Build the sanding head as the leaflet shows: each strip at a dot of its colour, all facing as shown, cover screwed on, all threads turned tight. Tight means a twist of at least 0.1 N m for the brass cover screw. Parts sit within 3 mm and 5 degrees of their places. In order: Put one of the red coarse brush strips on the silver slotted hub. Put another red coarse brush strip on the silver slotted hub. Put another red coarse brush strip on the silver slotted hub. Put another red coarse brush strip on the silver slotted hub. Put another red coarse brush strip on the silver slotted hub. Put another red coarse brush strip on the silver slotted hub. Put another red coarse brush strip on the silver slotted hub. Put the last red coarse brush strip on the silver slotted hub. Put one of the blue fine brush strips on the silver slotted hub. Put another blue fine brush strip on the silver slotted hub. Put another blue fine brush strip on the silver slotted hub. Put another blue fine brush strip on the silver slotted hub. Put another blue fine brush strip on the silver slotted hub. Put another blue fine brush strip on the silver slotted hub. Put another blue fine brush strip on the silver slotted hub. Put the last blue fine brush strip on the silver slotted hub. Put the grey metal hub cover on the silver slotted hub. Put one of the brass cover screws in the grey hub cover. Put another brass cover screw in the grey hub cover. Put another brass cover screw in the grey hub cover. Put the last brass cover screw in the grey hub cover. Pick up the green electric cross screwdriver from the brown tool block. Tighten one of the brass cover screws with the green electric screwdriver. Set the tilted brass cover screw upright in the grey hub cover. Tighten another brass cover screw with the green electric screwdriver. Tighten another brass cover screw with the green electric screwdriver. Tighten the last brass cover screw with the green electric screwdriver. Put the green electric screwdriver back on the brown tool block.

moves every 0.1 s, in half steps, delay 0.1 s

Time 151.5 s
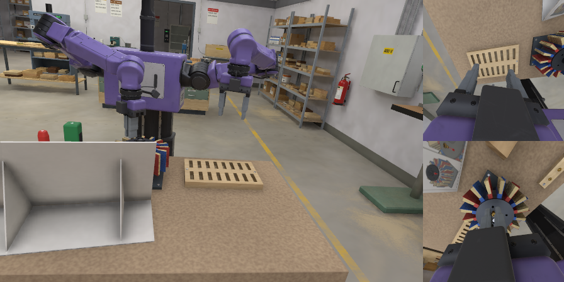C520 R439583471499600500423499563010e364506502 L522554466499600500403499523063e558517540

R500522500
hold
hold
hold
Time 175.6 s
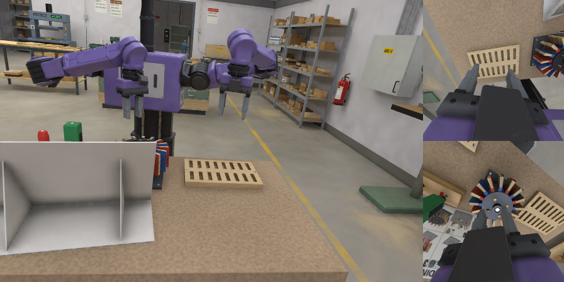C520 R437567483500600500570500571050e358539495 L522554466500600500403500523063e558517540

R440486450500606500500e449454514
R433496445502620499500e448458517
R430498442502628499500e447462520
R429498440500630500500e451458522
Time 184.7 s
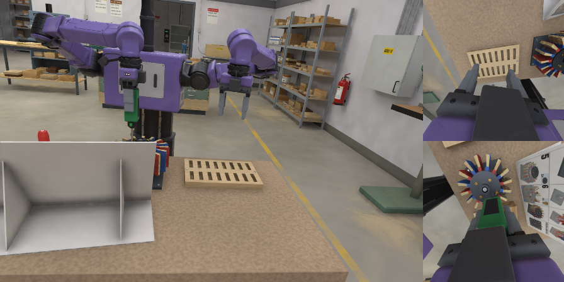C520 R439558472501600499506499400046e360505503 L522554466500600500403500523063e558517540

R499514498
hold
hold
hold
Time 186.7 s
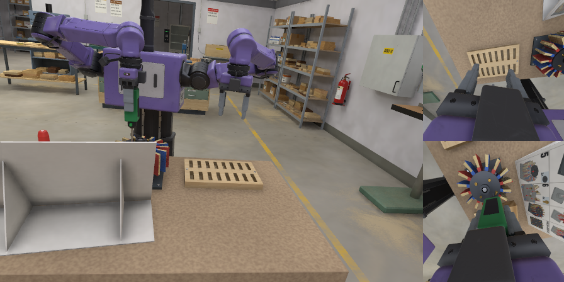C520 R439558472500600499503499400046e361505503 L522554466500600500403500523063e558517540

R499516498
hold
hold
R497514499503502501500
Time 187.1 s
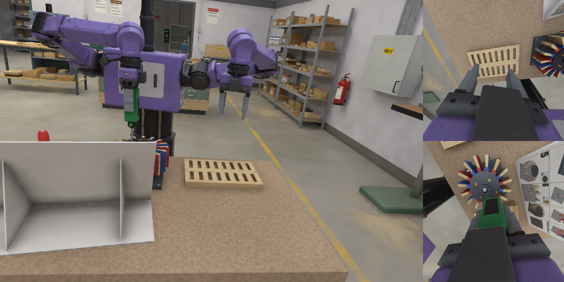C520 R439558472500600499503499400046e361505503 L522554466500600500403500523063e558517540

hold
hold
R500516500
R500516500501500502500
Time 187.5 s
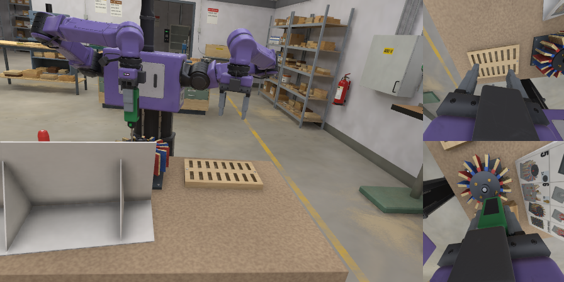C520 R439558471501600500502500400046e361505503 L522554466500600500403500523063e558517540

hold
hold
R499514498
R499514498503502501500
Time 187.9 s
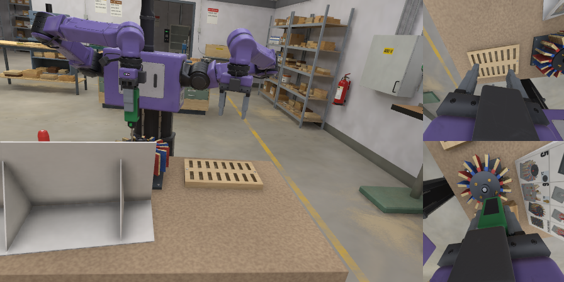C520 R439558472500600499502499400046e361504503 L522554466500600500403500523063e558517540

R499516498
hold
hold
R500514500
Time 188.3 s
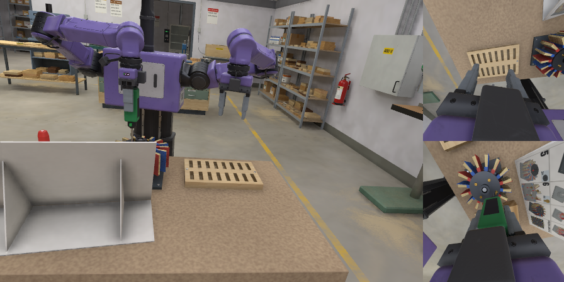C520 R439558472501600499501499400046e361504503 L522554466500600500403500523063e558517540

R499514498501502502500
hold
hold
hold
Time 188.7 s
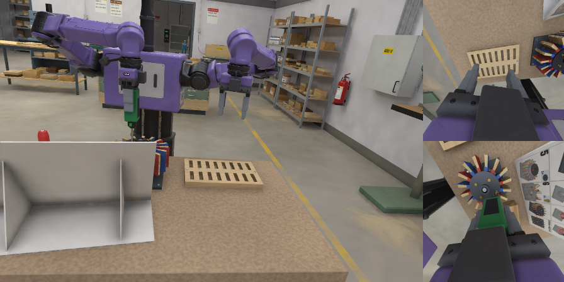C520 R439558472500600499501499400046e361504503 L522554466500600500403500523063e558517540

hold
R497516499
hold
R499514498
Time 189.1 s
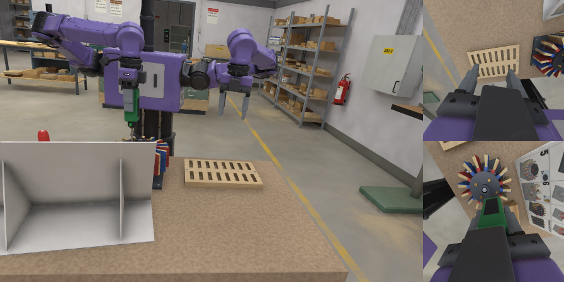C520 R439558472500600499501499400046e361504503 L522554466500600500403500523063e558517540

R499514498501502502500
hold
hold
hold
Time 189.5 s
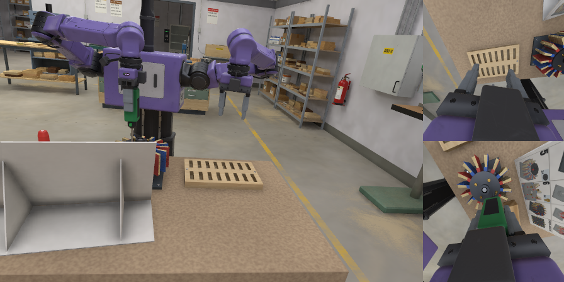C520 R439558472500600499500499400046e361504503 L522554466500600500403500523063e558517540

hold
hold
hold
R499516498
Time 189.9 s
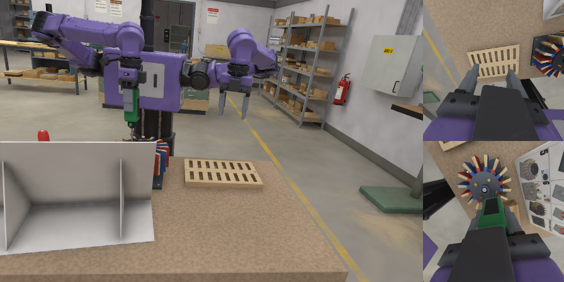C520 R439558472500600499500499400046e361504503 L522554466500600500403500523063e558517540

hold
R499516498501502502500
hold
R499514498
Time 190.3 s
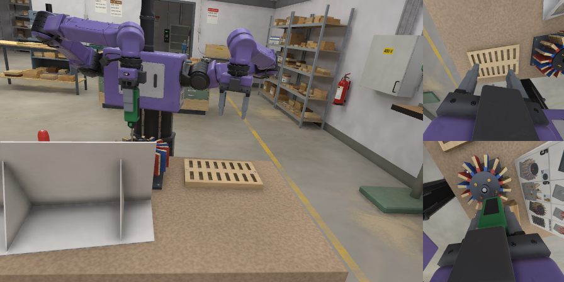C520 R439558472500600499499499400046e361504503 L522554466500600500403500523063e558517540

hold
R499516498
hold
hold
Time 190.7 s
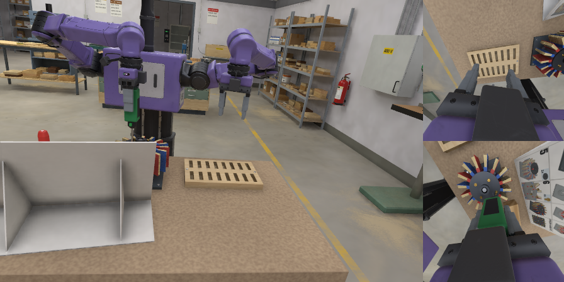C520 R439558472500600499499499400046e361504504 L522554466500600500403500523063e558517540

R497516499502502499500
hold
hold
R499514498
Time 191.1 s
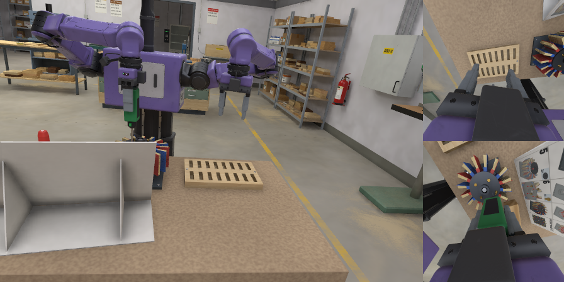C520 R439558472501600499498499400046e361504504 L522554466500600500403500523063e558517540

R499514498501500502500
hold
R499516498
R499516498501502502500
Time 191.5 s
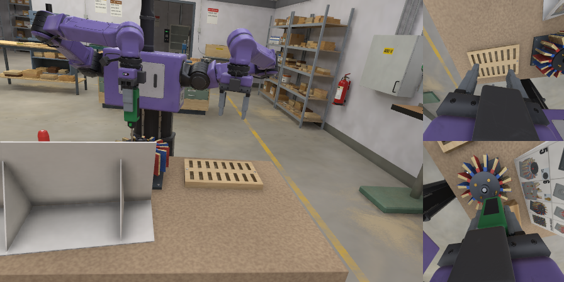C520 R439558472501600499498499400046e361504504 L522554466500600500403500523063e558517540

hold
hold
hold
hold
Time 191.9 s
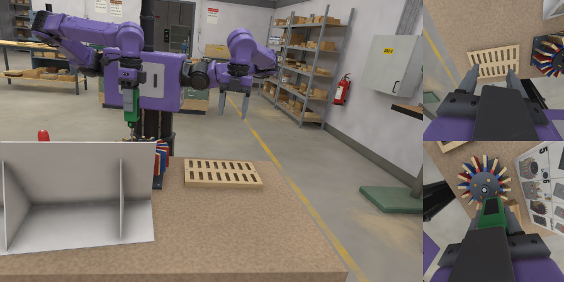C520 R439558472500600499497499400046e361503504 L522554466500600500403500523063e558517540

hold
hold
hold
R499516498501502502500
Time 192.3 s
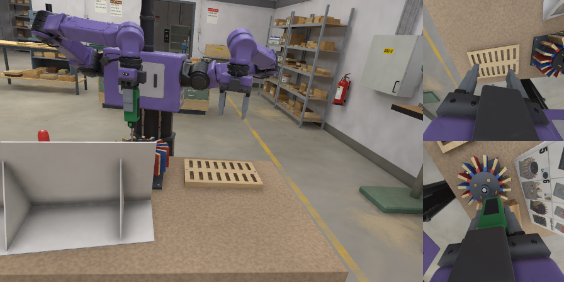C520 R439558472500600499497499400046e361503504 L522554466500600500403500523063e558517540

hold
hold
hold
hold
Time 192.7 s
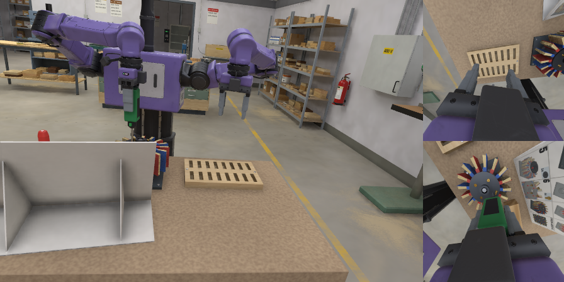C520 R439558472500600499496499400046e361503504 L522554466500600500403500523063e558517540

R499516498503502501500
hold
hold
hold
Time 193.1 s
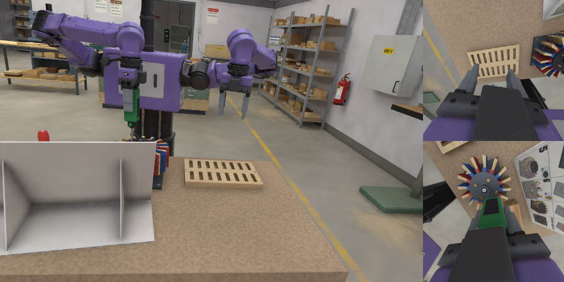C520 R439558472500600499495499400046e361503504 L522554466500600500403500523063e558517540

hold
hold
hold
hold
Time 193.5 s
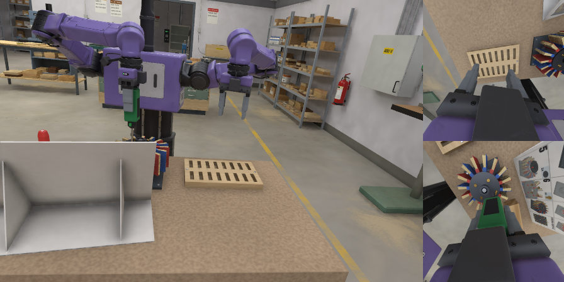C520 R439558472500600499495499400046e361503504 L522554466500600500403500523063e558517540

R499514498
R499514498500502500500
hold
R497516499
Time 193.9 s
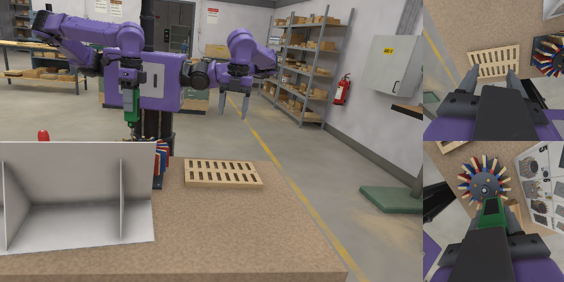C520 R439558472500600499495499400046e361503504 L522554466500600500403500523063e558517540

hold
R499516498503500501500
hold
hold
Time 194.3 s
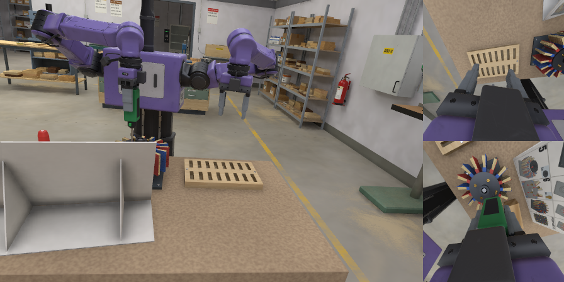C520 R439558472501600499494499400046e361503504 L522554466500600500403500523063e558517540

hold
hold
hold
R499516498501494502500
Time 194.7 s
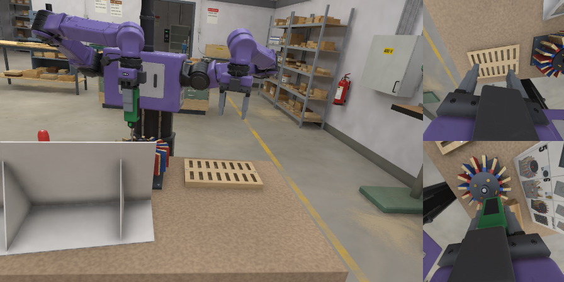C520 R439558472500600499494499400046e361503504 L522554466500600500403500523063e558517540

R499512498501490502500
R499494498501490502500
R499472498
R497446499502502499500
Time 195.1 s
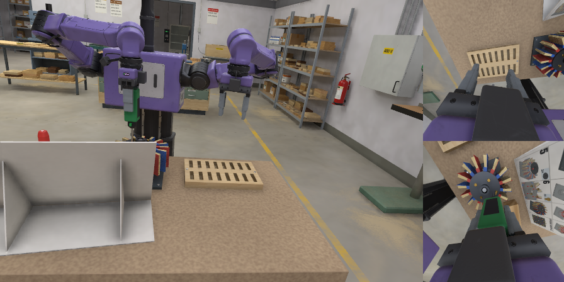C520 R439558472500600499499499400046e361503504 L522554466500600500403500523063e558517540

R496426502500508500500e506468517
R496444506497510499500
R498474505
hold
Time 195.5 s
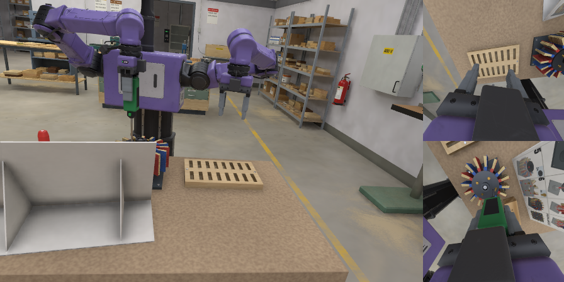C520 R438549472500600500495500400046e362499506 L522554466500600500403500523063e558517540

R501502497
hold
hold
hold
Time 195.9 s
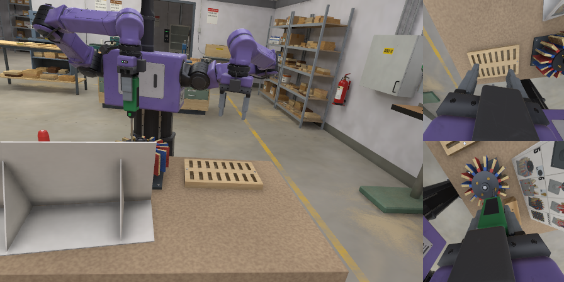C520 R439549471500600500494500400046e362499506 L522555465500600500403500523063e558517540

hold
hold
R494488501 L491500500504494498461
R484476503 L477500504510488498500
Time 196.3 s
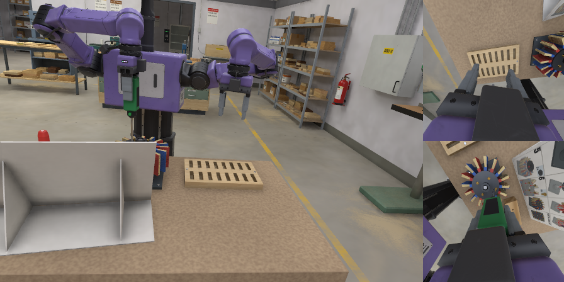C520 R439549472500600500494500400046e362499506 L522554466500600500403500523060e558517540

R460474509 L452500506520474495500
R431480514 L429498508531464495500
R401488519e410498524 L406498510540452497500
R379494520e391506532 L390496510547446501500
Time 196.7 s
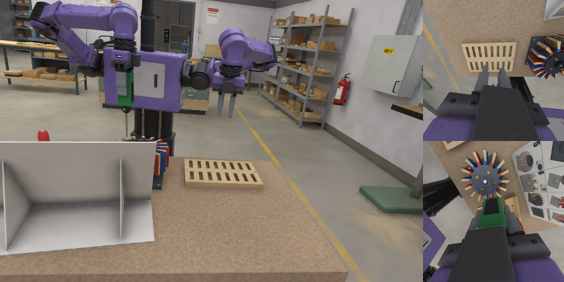C520 R432546473500600500494500400046e357497508 L514554467501599512400500508024e553509535

R368496523e382512541 L381496510548442504500
R365498526e384516549 L380496511548440509500
R366498528e387520556 L380494511548440513500
R366498528e392524562 L379494509547438516500
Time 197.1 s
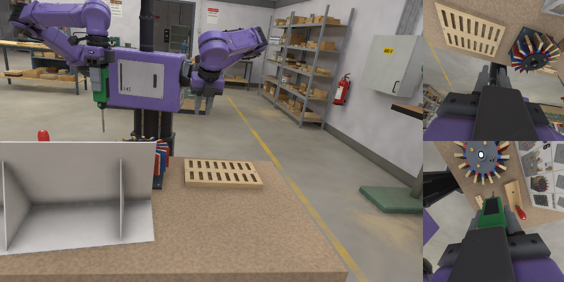C520 R410546476501600500494500400046e338499514 L494554468490592538403500475024e539496524

R365498526e397528569 L375496506547440520500
R367498526e406532574 L375502504545440526500
R378500522e420534570 L374516503543440531500
R395500521 L375530500539438533500
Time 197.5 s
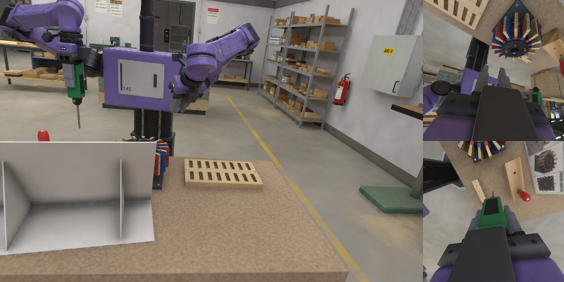C520 R388546481501600500494500400046e320503525 L474554469465577553417501444024e529495515

R423498515 L376550497536438536500
R448498511 L381564495531440539500
R472498506 L394576493526446537500e523562474
L413580493519454531500
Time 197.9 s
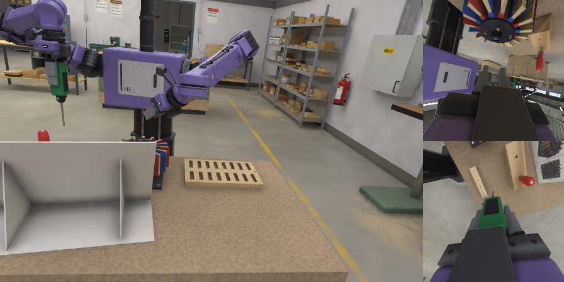C520 R375546483501600500494500400046e311508534 L453562468434556550441501419024e529501510

L440582494511468524500
L463582497505478515500
L482574499
L494564501500494504500
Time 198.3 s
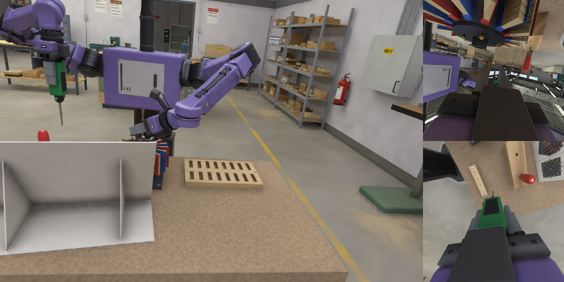C520 R374546483500600500494500400046e310508535 L442576467419543540456501410024e530511505

L500546500
L501532502
L501518502
hold
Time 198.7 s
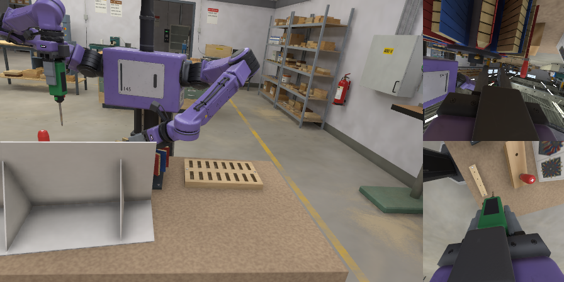C520 R374546483500600500494500400046e310508535 L442583467418542539457500410024e530515503

hold
hold
L498502501
L496504502
L491508504500502500500
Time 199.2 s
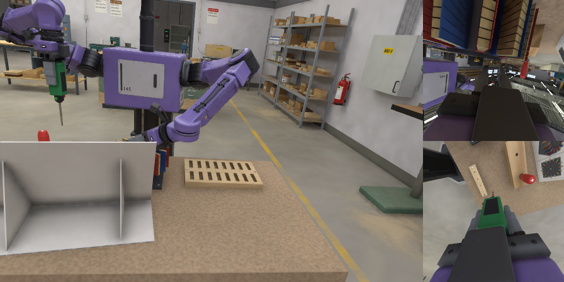C520 R374546483500600500494500400046e310508535 L442584467418542539458500409024e530516503

L488512508
L486514508
L488514508
L489510505
